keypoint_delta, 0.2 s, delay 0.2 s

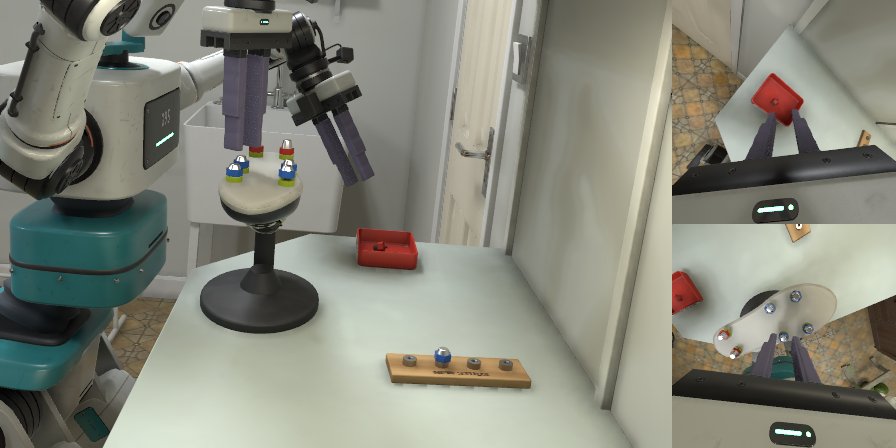R -106 205 1077, 0 100 0, -54 0 -84, 28. L 62 310 1384, 49 86 -14, 62 -45 -64, 30. Base. Camera 450, 2 28 96, 100 -8 0

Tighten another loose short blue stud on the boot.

R513493489460501506539501495 L501500500499500500499500500 B500500500
